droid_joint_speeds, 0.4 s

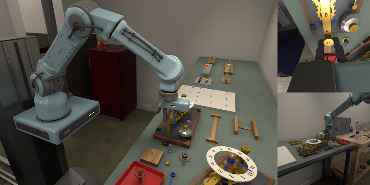R joints 9 42 22 87 -36 64 -94, 631 40 92, 0 -1 -100, 100 8 0, 23. Torso joints 534. Base. Camera 781 -530 461, -39 83 -41, 91 42 0

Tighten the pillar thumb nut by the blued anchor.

[-0.33, -0.03, -0.48, -0.05, 0.39, -0.04, 1.77, 1.00, 0.000, 0.000, 0.000, 0.000]
